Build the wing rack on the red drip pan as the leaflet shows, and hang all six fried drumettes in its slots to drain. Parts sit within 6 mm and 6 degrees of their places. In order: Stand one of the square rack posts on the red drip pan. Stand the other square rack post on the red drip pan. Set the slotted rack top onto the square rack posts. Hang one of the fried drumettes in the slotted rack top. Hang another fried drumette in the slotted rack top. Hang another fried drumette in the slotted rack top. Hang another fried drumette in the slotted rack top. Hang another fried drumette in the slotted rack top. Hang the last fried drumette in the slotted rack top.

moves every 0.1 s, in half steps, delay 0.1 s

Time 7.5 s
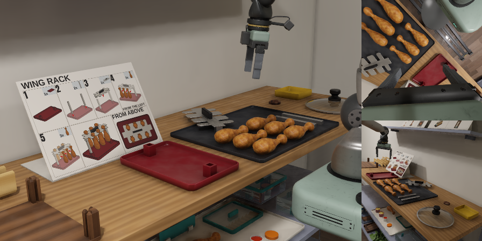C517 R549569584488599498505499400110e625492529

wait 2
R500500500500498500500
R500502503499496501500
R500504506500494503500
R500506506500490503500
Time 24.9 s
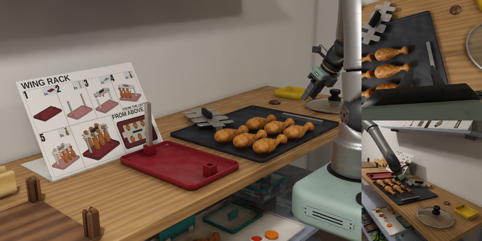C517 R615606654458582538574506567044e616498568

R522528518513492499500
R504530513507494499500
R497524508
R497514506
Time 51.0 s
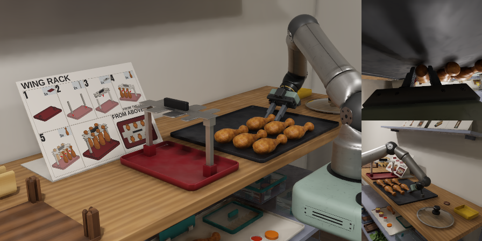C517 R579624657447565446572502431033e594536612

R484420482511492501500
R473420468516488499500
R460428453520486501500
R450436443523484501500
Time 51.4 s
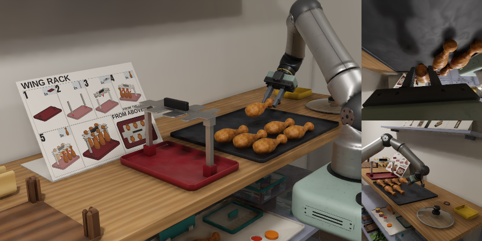C517 R575610653451571449577508437033e593525603

R449442438523482501500
R446446435523484501500
R446448435523484501500
R446446435523484501500
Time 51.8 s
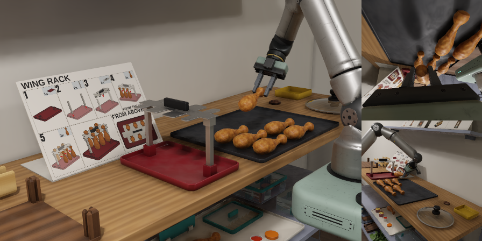C517 R562595637457580459585520451033e592505577

R446446435523484501500
R446446435521484500500
R445446437521484500500
R444444435523482501500
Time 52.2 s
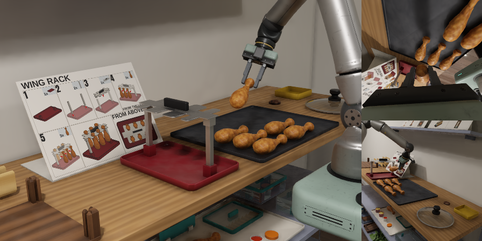C517 R550583622462587470590528466033e598496558

R446444435523482501500
R445446437523484501500
R445446437521484502500
R445444437521484502500
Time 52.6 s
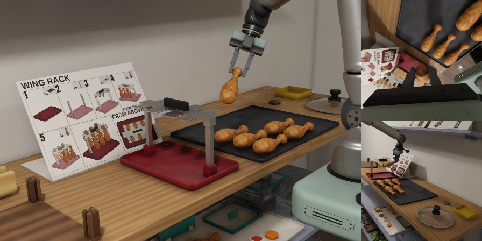C517 R539573609464591480593532482033e606493547

R445446437523484501500
R444446435523484501500
R444444435523484501500
R444446435523484501500
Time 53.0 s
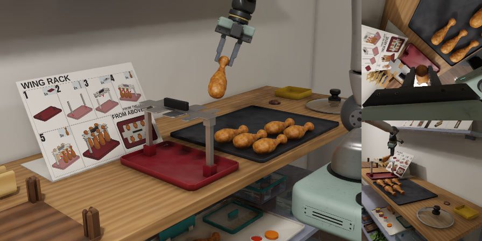C517 R526559593465594494594535502033e615492537

R444448435523484501500
R439454434524484500500
R434462433524482500500
R430476432523482501500
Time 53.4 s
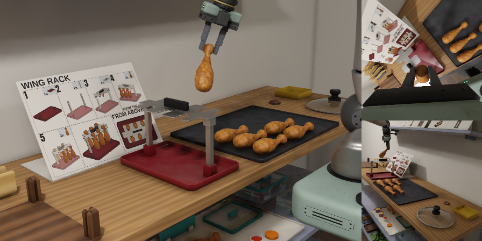C517 R515550580466594506593533518033e615492535

R428486433524484503500
R427492432525484501500
R425494430524484500500
R424496431523484501500
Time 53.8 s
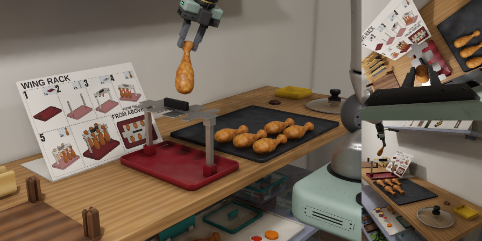C517 R499546565464591520589528536033e609492536

R424498431523482501500
R424502431524482500500
R427512434525482501500
R442540448528480501500
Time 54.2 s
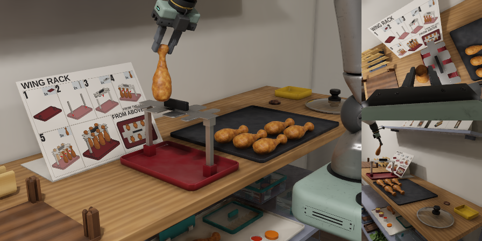C517 R482546549460586532583519552033e595494536

R458568465528480501500
R474588483525482501500
R486594494523484501500e472508485
R496588501518488499500
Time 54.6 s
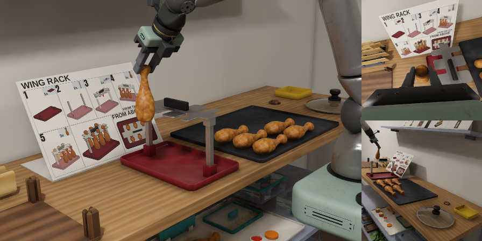C517 R471562540453577544574506567033e584497533

R501580504511492498500
R505566509504496499500
R510554508
R510540508
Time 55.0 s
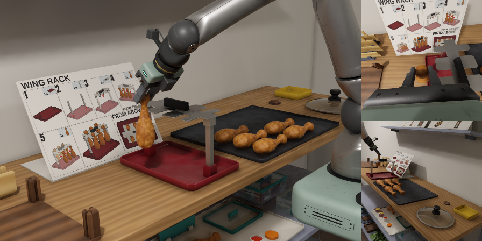C517 R471577541451573547570501571033e581498532

R507528507501500499500
R504514504
R503506500
hold
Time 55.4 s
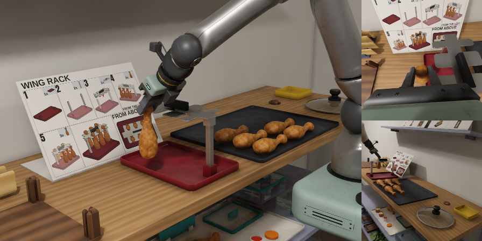C517 R472584542451573547570500572033e579499532

hold
hold
R512500513
R524500524
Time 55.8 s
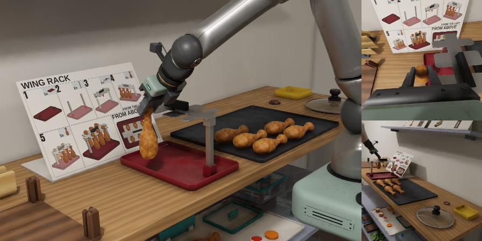C517 R473584543451573548570500572033e580499532

R532498533
R535500533501500499500
R533500530
R527502527
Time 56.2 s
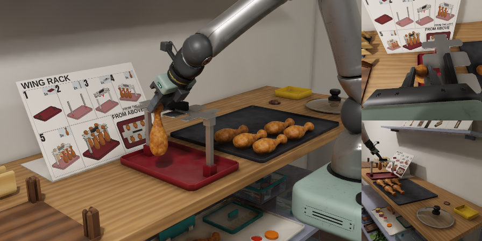C517 R480584551451573548570499572033e587496534

R520504522
R515506513
R508504506
hold
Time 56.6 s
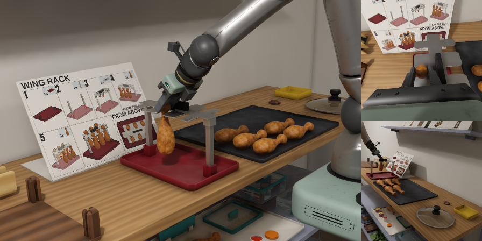C517 R484585554452573548570499572033e589496534

hold
hold
R500500500500500500510
R499500499
hold
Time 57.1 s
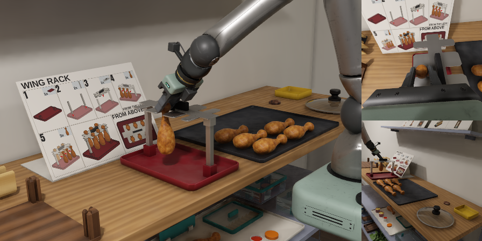C517 R484585554452573548570499572043e589496534

hold
hold
R499500499
R499496496
R503476492499502501500
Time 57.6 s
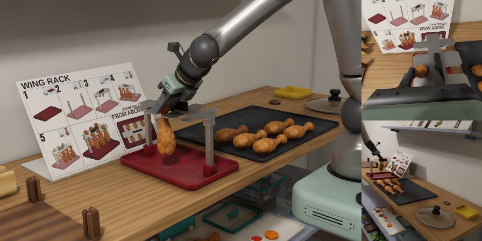C517 R483585553452573548570499572043e589496534

R515456489496504501500
R533456500489506499500
R546468518483510499500
R560492540477516499500
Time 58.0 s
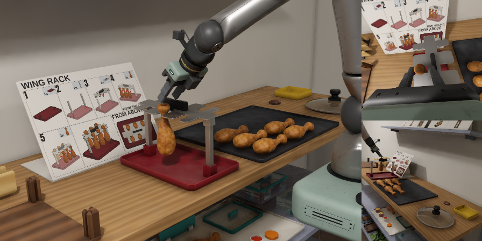C517 R488577553453576545573504569043e596494534

R568512554472520499500
R572522561469520501500
R572524561469520501500
R574524560469522499500
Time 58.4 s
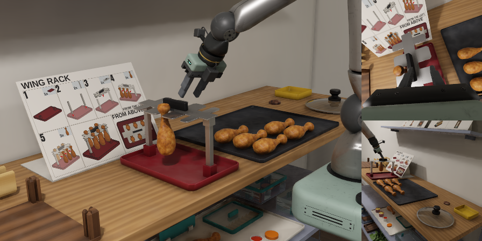C517 R503580565459584534582517555043e608492535

R571524560469522499500
R572524559470520500500
R572522559470520500500
R571522560469520499500
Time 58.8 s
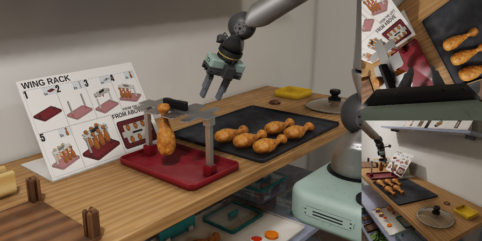C517 R519585579464591520589528536043e616492536

R571522560469520499500
R571524560470520500500
R572522559470520500500
R571522560469520499500
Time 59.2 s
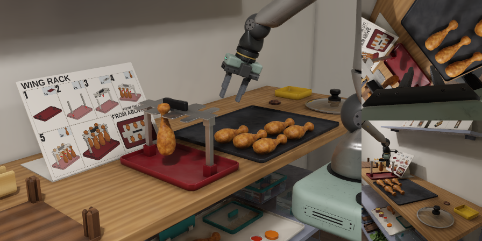C517 R535590592465594503593534514043e616492538

R571522560469520499500
R570520558470520500500
R570520558470522500500
R569520561469522499500
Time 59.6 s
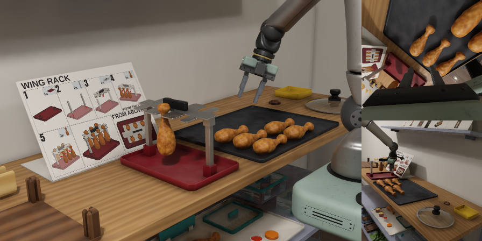C517 R553595607464592484593534488043e606493547

R568520560470520500500
R570520558470520500500
R570520558469520499500e447534584
R568520560469520499500
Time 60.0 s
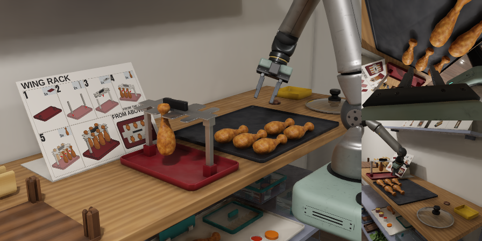C517 R566598619461587470590529468043e597497559

R568520560470520500500
R569518561470520500500
R567518561470520500500
R568518560472520499500
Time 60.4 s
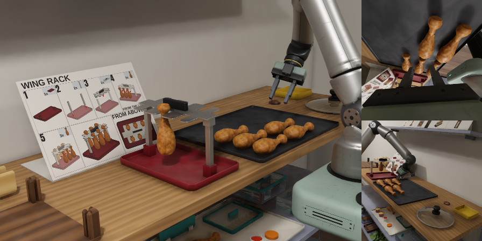C517 R581602633456579457584519449043e590507580

R567518558472520499500
R558516552473518500500
R549518545477516502500
R531524528483512499500
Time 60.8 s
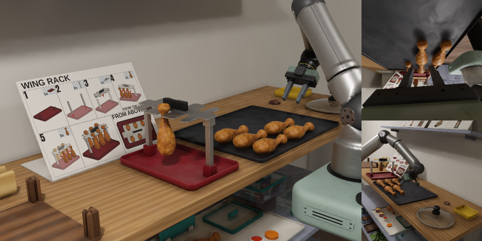C517 R595606646450569448575506435043e593522600

R515530513489508499500
R501528501493506501500e496524520
R496522496
R493514495
